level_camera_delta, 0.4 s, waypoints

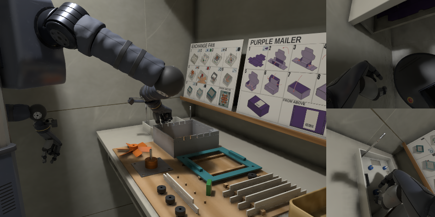R -11 358 1157, 18 98 -4, 35 -3 93, 12, tips 15 28 124, 16 66 126, 7 44 66, -10 42 59, -22 40 54. L -518 452 1039, -25 91 -32, -48 -40 -78, 10, tips 15 -29 125, 15 -64 125, 6 -44 74, -10 -40 66, -22 -39 60. Base. Camera 1189, -1 22 98, 100 3 0

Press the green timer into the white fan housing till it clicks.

R503427487500500500512t500491500i499509499m499499507r500498505l500500503 L500500500500500500499t501501500i500500501m500500500r500500499l501500500 B500500500
